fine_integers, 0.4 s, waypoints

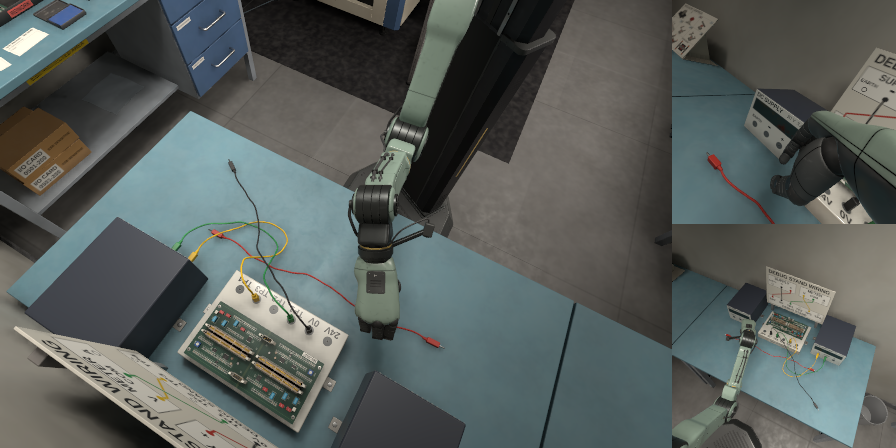R 536 473 95, -4 29 -96, 61 76 21, 10, tips 20 36 148, 21 77 150, 8 52 90, -13 48 80. Base. Camera 716 510 816, -26 -36 -90, -86 51 4
53574,47322,9499,-9619,-28245,-4020,990,1973,3573,14820,2055,7700,15006,806,5246,8958,-1335,4837,7957,0,0,0

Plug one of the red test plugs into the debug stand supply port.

48717,50598,7543,-11329,-23348,-5489,1013,1963,3596,14816,2039,7678,15003,821,5289,8915,-1333,4837,7968,12,0,-6
